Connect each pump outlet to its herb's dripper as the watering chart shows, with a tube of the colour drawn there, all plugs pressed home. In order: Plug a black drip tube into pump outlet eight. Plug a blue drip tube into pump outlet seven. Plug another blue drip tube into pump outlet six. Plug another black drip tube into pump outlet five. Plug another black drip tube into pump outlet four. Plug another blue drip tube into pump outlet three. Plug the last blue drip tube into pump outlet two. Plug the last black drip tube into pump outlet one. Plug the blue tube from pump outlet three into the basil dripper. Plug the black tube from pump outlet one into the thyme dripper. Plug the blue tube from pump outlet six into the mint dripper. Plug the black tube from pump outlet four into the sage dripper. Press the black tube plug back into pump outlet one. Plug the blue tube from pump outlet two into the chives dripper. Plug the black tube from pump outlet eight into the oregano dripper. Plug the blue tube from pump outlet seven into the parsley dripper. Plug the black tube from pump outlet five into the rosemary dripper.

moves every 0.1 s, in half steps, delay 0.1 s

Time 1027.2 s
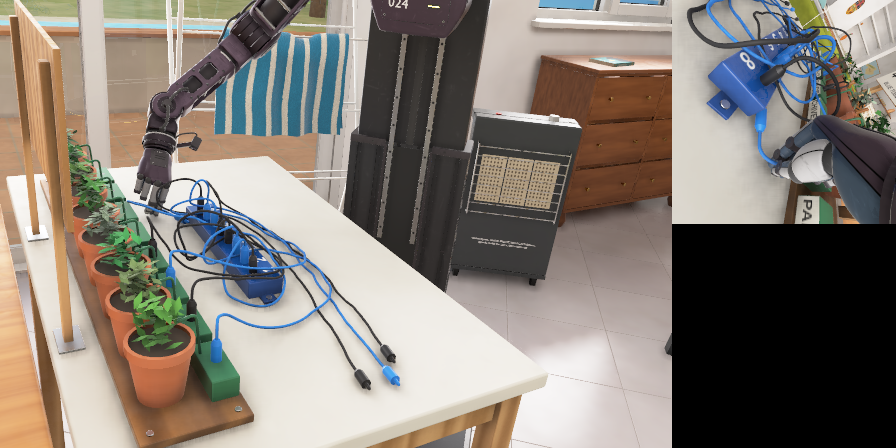C524 R419631546474596490536499407000t513538605i521541605m505539604r492533551l482533546e460551607

R474498526500482500500r500500498l500501498
R478500522500484500500r500501498
R486500516500486500500l500501498
R492500510500490500500
R498498504r499501499l500501499
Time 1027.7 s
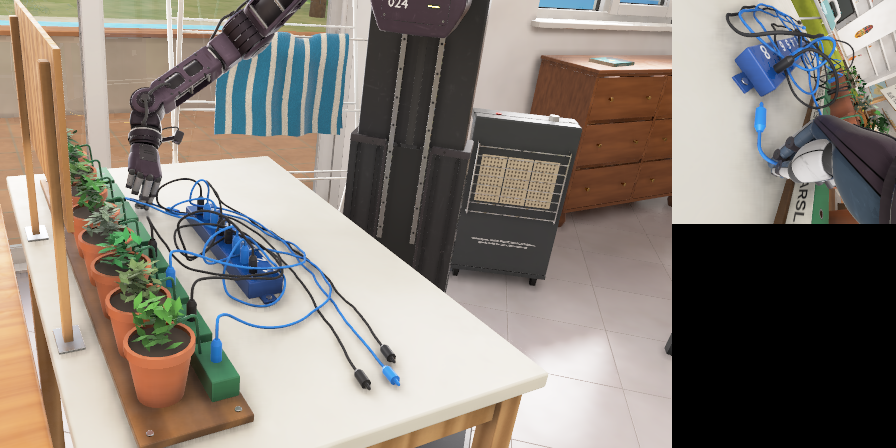C524 R413631552476596486548499413000t513538605i521541605m505539604r492534548l482534544e457551604

hold
hold
Rr500501499
hold
Rr500501499
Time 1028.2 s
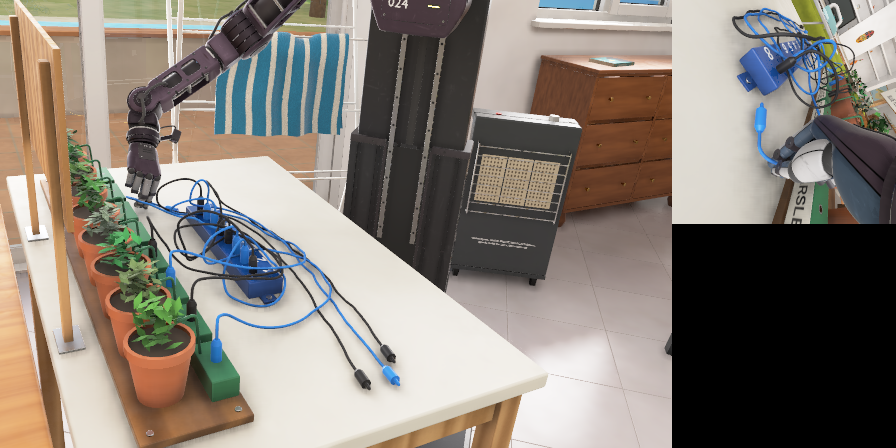C524 R413631552476596486549499413000t513538605i521541605m505539604r491536547l482535543e457551604

Rt501513495m500496498
Rt500507497i498498499m500500499r500500501l500500501
Rt500495500i499507501m501509501r500499505l500499503
Rt500486500i500512501m501515501l501498506
Rt500484500i501514500m501514501r500499507
Ri499510499l500499503
Rt500495500i499504499m500503500r500499503
